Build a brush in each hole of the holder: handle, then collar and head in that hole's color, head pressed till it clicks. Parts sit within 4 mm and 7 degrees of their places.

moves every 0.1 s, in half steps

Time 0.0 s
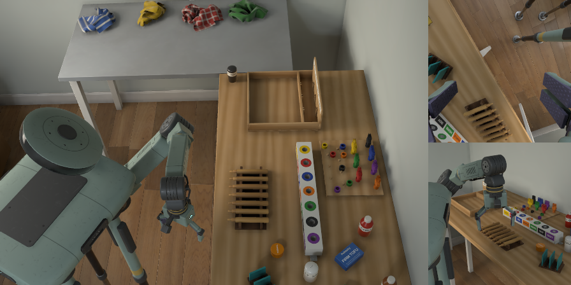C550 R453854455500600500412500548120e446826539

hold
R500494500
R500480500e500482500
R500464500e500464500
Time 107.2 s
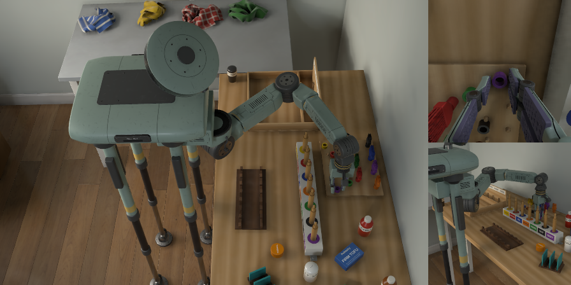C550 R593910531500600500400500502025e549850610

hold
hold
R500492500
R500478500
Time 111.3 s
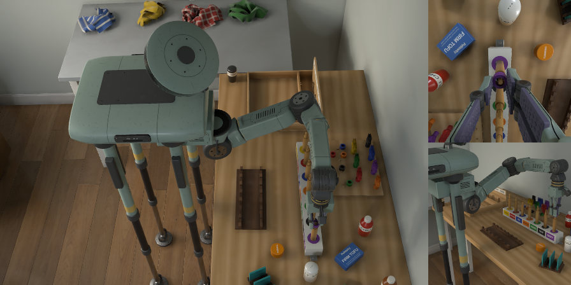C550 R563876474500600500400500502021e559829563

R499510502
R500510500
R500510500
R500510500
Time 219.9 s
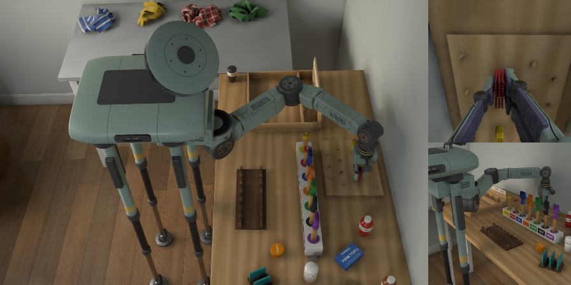C550 R615904543500600500400500502013e552851606

R500442500
R499420502
R496406502
R486402503
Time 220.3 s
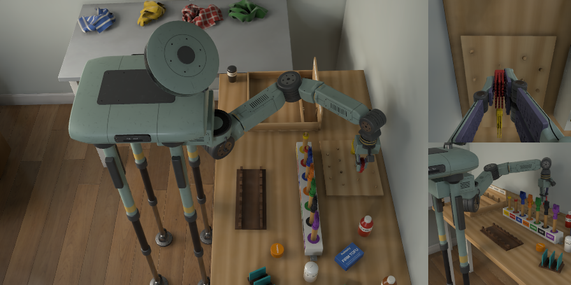C550 R615888543500600500400500502013e551843605

R474406508
R456418515
R438430521
R422448525
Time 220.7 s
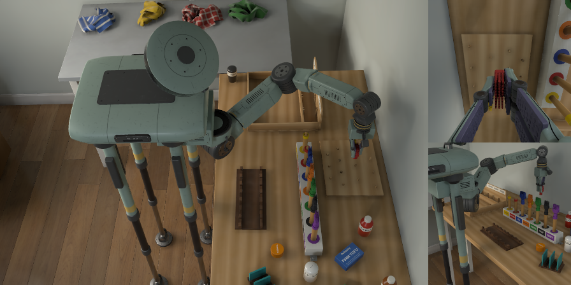C550 R606869546501600500400501502013e545833608

R409466529
R407486530
R404496530
R403502532
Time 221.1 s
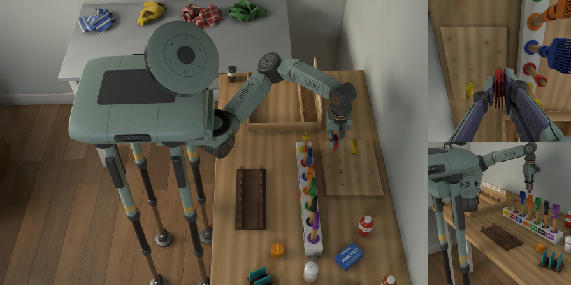C550 R586864552501600500400501502013e533831620

R406502531
R415502528
R431504521
R457512513
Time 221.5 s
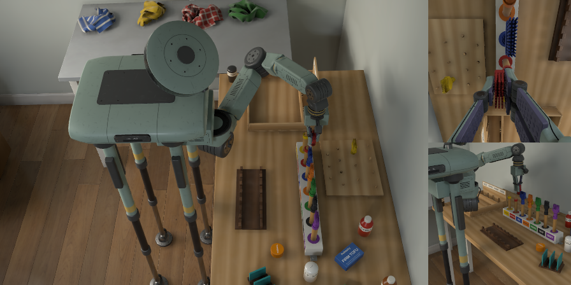C550 R568865558501600500400501502013e521833630

R480516506
R494512501
hold
R500502500
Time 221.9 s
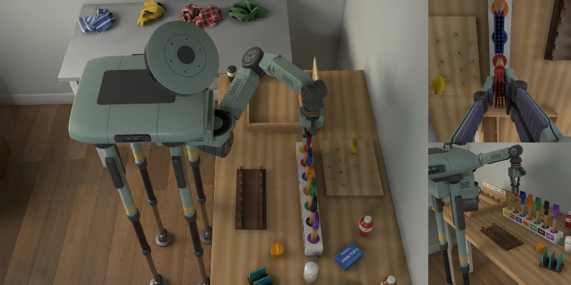C550 R565867559500600500400500502013e519834631

hold
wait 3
R499504502
R501508503
R502510501
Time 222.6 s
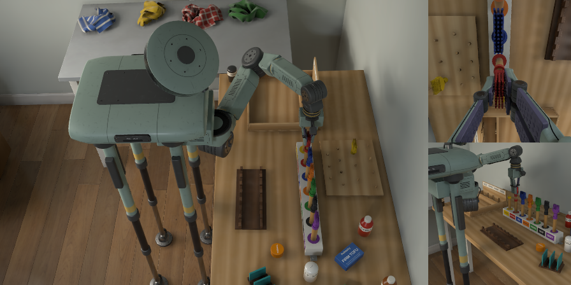C550 R565868559500600500400500502013e519835632

R500510500
R500510500
R500510500
R500512500
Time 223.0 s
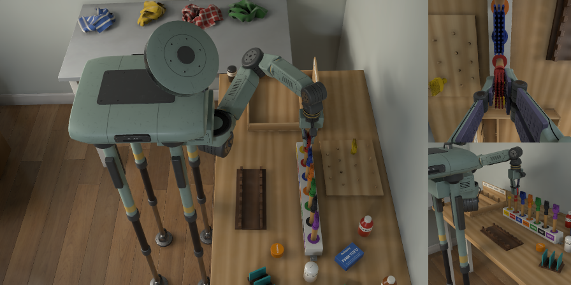C550 R565870559500600500400500502013e519836632

R500514500
R500514500
R500516500
R500518500
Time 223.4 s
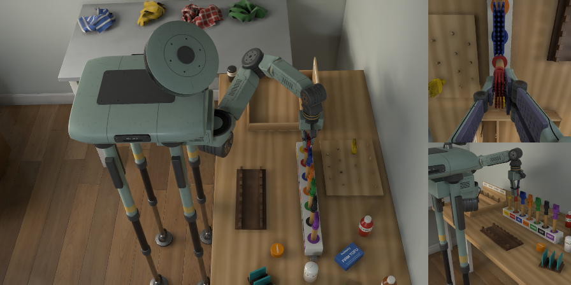C550 R565872559500600500400500502013e519837633

R500518500
R500522500e493498503
R502502501e500500500
hold
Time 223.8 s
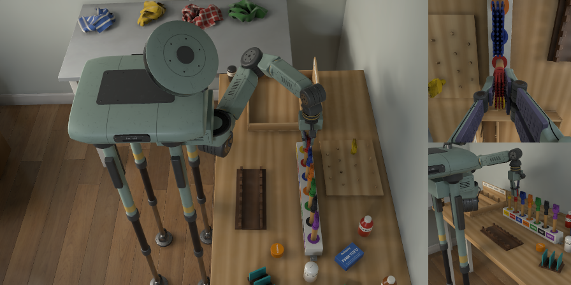C550 R565872559500600500400500502013e518836633

hold
hold
hold
R500502500
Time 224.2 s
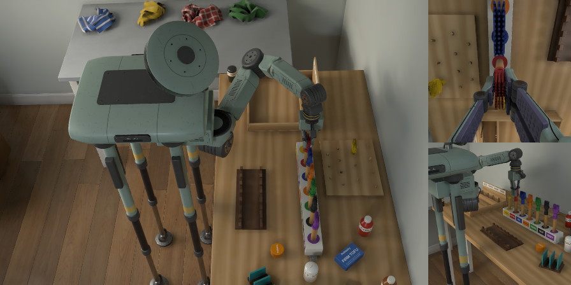C550 R565872559500600499400500502013e519837633

R500500500500500500500
hold
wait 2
R500500500500500500513
hold
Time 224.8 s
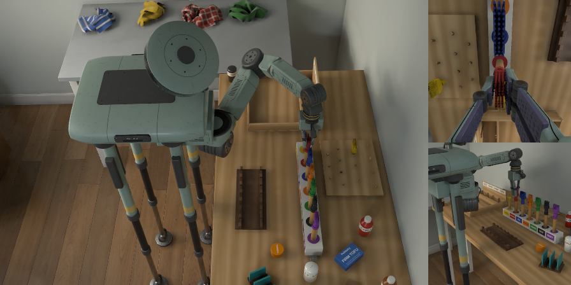C550 R565872559500600499400500502017e519837633

hold
hold
hold
R500492500
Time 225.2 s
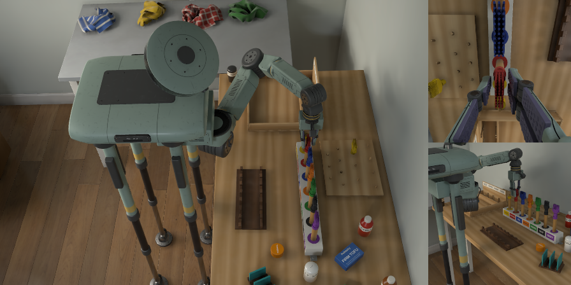C550 R565872559500600499400500502026e519837633

R500478500
R500454500
R503434502502500501504
R536444515502502501500
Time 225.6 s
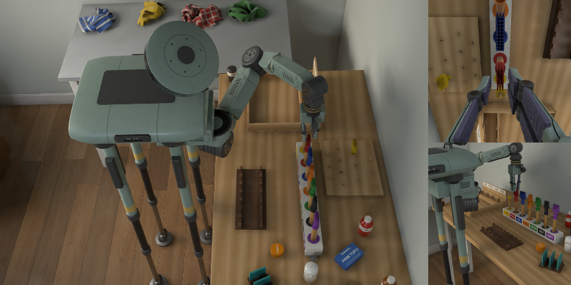C550 R565863559500600500400500502027e519832631

R573466526
R594490534500502500500
R597506536e520484479
R597522536501502498500e517486480
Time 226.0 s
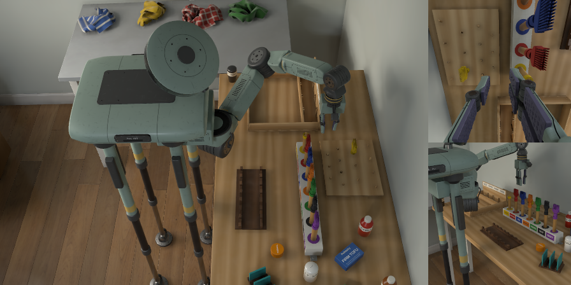C550 R586859567499600500400499504030e525830626

R591538535501504498500e529510483
R585560533
R575574530
R565582524500502496500
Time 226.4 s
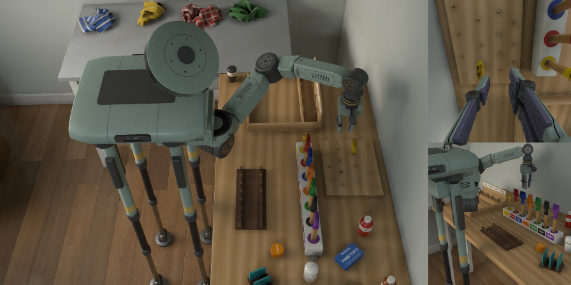C550 R603872574499600500400499506030e532835623

R562584522
R556580520501502498500
R550572519
R534550514501502498500
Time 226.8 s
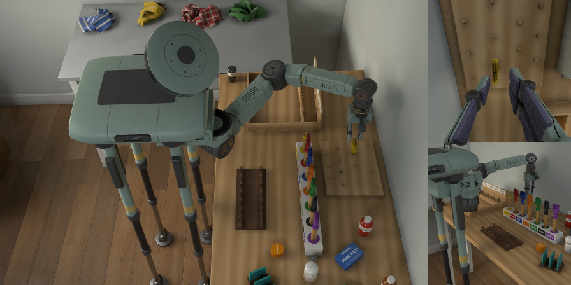C550 R615888578499600500400499507030e537844621

R521530508
R510514504
hold
R500502500
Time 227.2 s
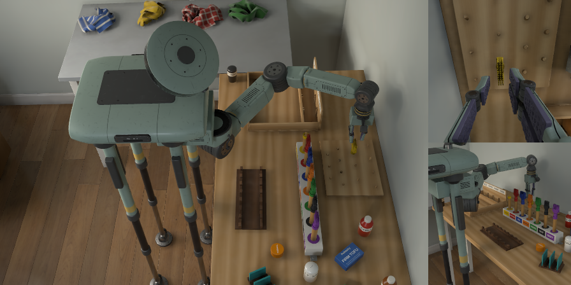C550 R617891579500600500400500507030e538846621

hold
hold
R500506500
R500516500500498500500
R499530497500494500500
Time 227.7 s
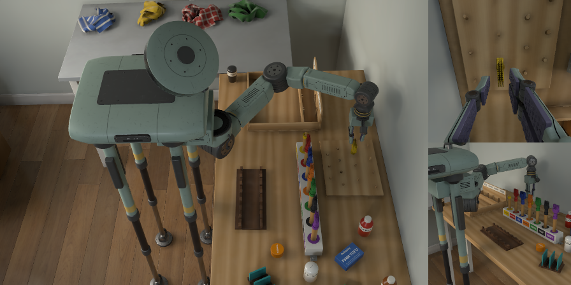C550 R617892578500600500400500507030e538846621

R498540496500492500500
R498538496
R499532497500498500500
R500528500
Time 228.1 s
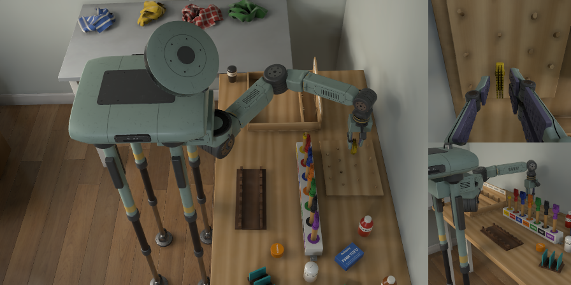C550 R616900578500600500400500503030e538850622

R500528500
R500524500
R500520500500500500477
R500510500
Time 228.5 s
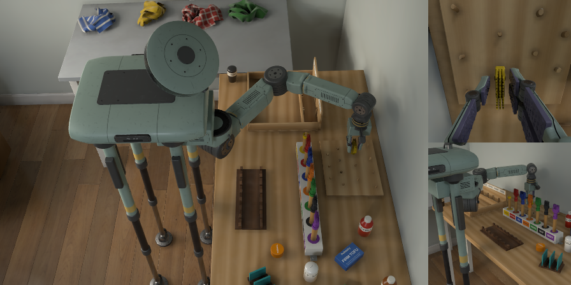C550 R616906578500600500400500503030e538853623

R500506500
hold
hold
hold
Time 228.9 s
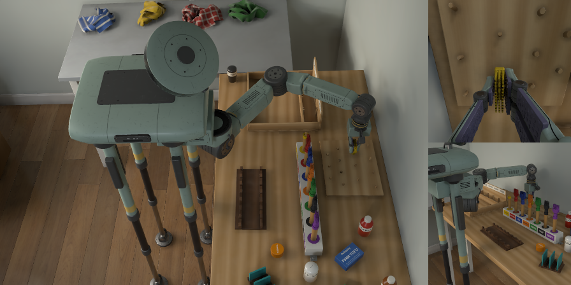C550 R616906578500600500400500503014e538853623

hold
hold
R500490500
R500476500
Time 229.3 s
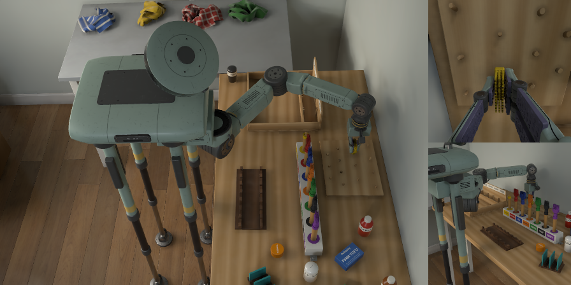C550 R616906578500600500400500503013e538853623

R500458500
R500442500
R498424499
R497408501
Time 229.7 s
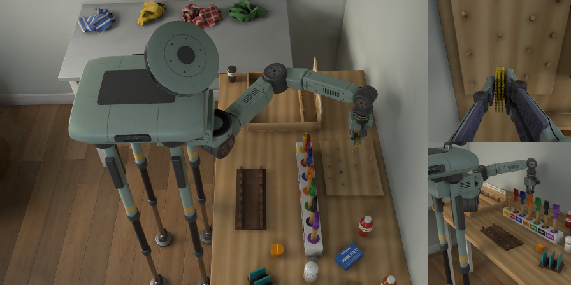C550 R616893578500600500400500503013e538846621

R488404500
R478408498
R459416498
R438428497
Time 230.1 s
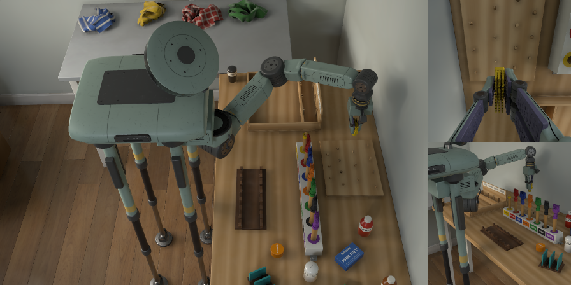C550 R611873577501600500400501503013e535836621

R419446497
R409466498
R405484498
R401494498
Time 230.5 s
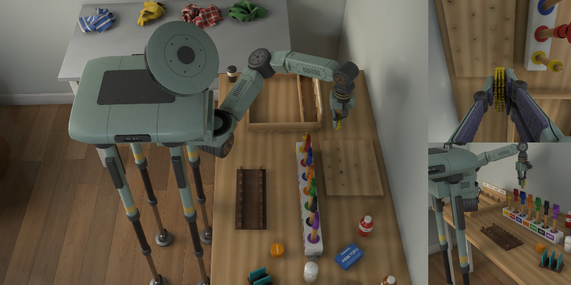C550 R592865577501600501400501503013e523832628

R399500497
R402502496
R411504497
R427504497
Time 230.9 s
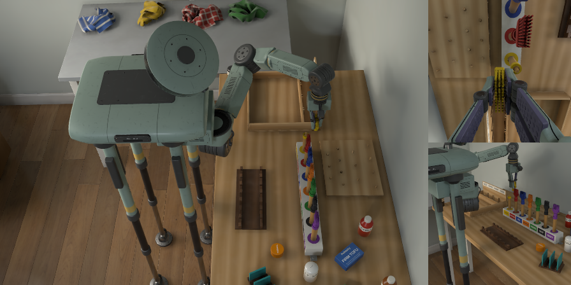C550 R572865576501600501400501503013e510832635

R454510498
R479516499499498502500
R494514501
hold
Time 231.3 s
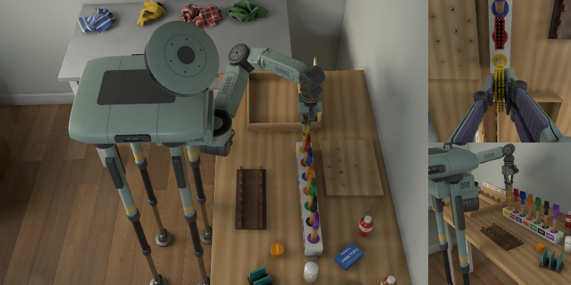C550 R565867576501600500400501502013e506834638

hold
hold
R499502497
R498504499
R498508499
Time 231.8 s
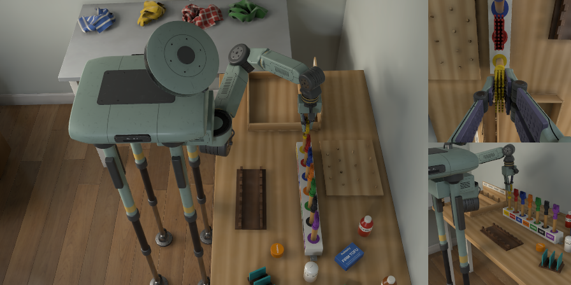C550 R565868576501600500400500502013e506834638

R500510500
R500510500
R500510500
R500512500
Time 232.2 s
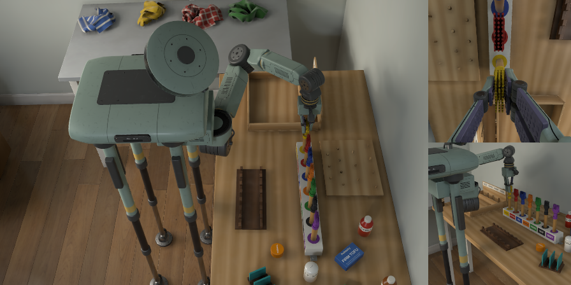C550 R565870576501600500400501502013e506835638

R500512500
R500512500
R500514500
R500516500
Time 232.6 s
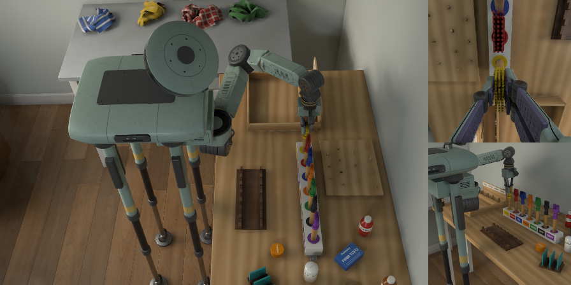C550 R565872575501600500400501502013e506836638

R500518500
R500516500499500502500
R500522500
R502502501500500500500
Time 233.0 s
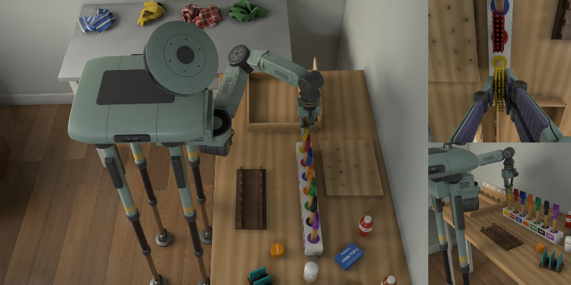C550 R565872576501600500400501502013e506836639

hold
hold
hold
hold
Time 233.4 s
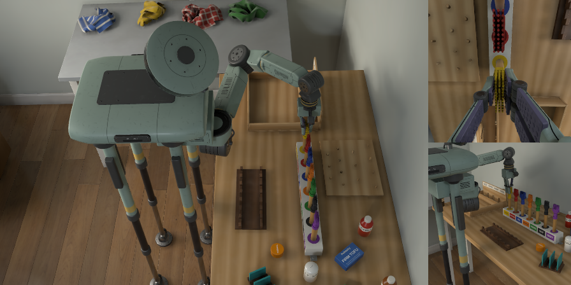C550 R565872576501600500400501502013e505836639

R500502500499500502500
R500500500500500500500
hold
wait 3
R500500500500500500513
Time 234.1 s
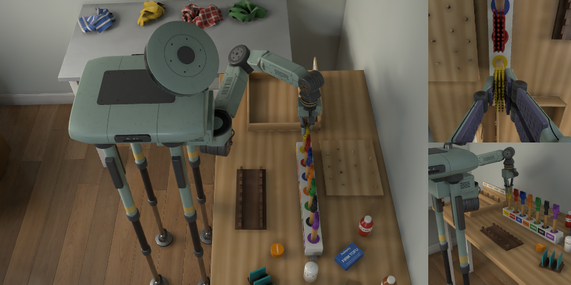C550 R565872576501600500400501502013e505836639

hold
hold
hold
hold
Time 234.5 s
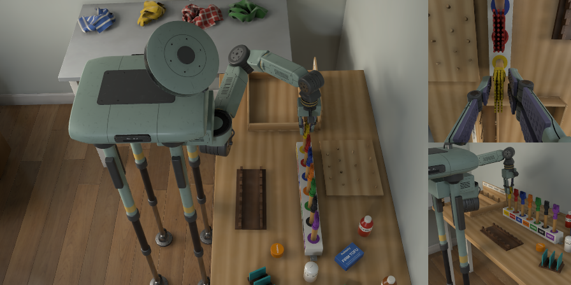C550 R565872576501600500400501502026e505836639

hold
R500496500
R500486500499500502500
R500468500
R500446500
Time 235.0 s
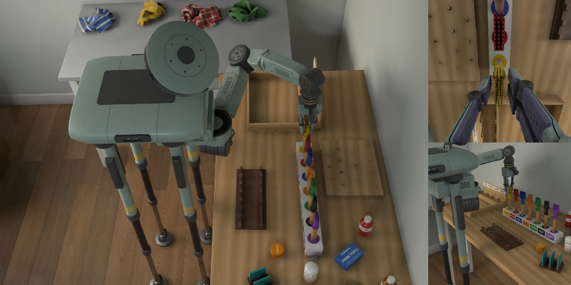C550 R565868576500600500400500502026e506835638

R482438503500500500540
R445452509500500500540
R415470516500500500540e422484516
R400486518500500500538e396480516
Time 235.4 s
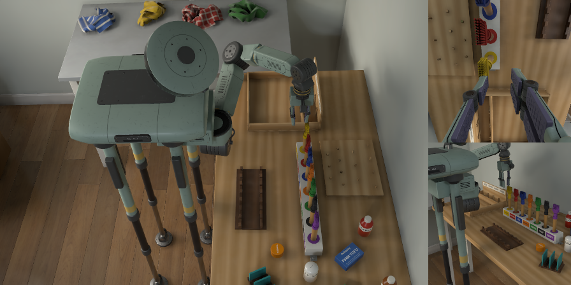C550 R555858577501600500400501502040e497830639

R400494518e403494513
R410498517e415508511
R431500514e425500503
R453502508e442490495
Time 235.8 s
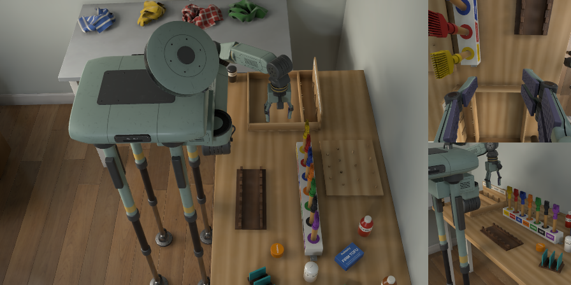C550 R538857581501600500400501502070e477830641

R472502504e464490494
Re486494496
hold
R500500500
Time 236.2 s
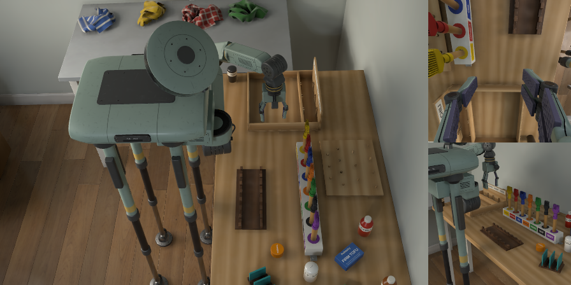C550 R533857581501600500400501502070e472829640

hold
hold
hold
hold
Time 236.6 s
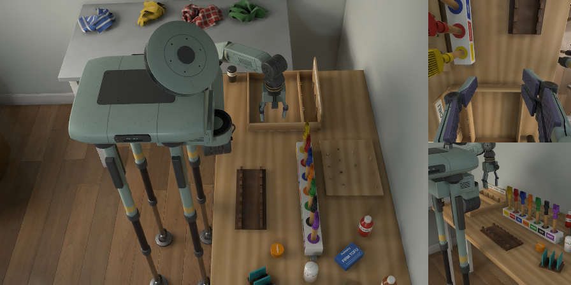C550 R533857581500600500400500502070e472829640

hold
hold
hold
hold
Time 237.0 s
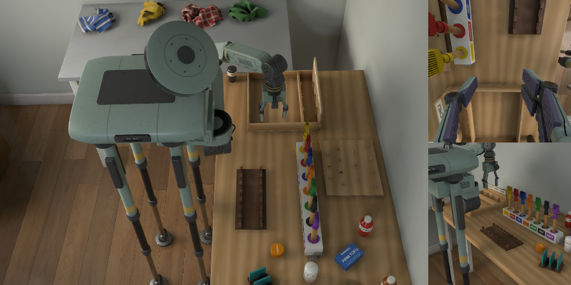C550 R533857581500600500400500502070e472829640

done
